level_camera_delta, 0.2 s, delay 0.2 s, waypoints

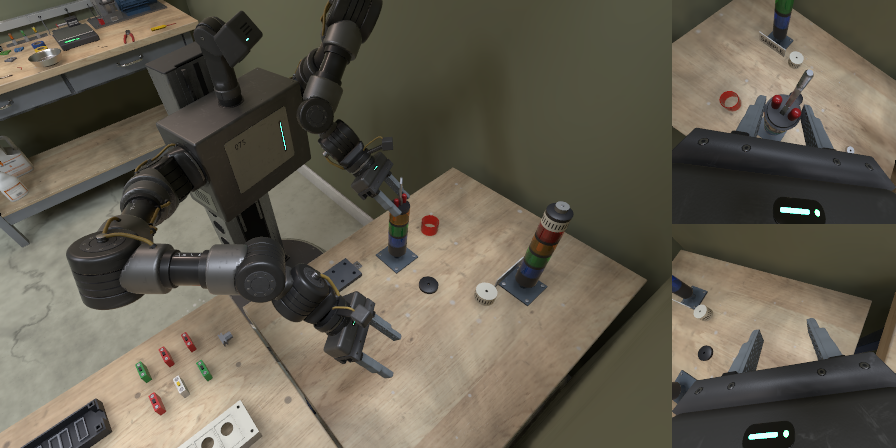R 43 675 297, 70 68 -22, -30 0 -95, 62. L 101 653 658, 65 68 -33, -45 0 -89, 49. Base. Camera 862, -6 73 68, 100 8 0

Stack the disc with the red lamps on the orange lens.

R500500500501499499500 L500500500500500500513 B500500500
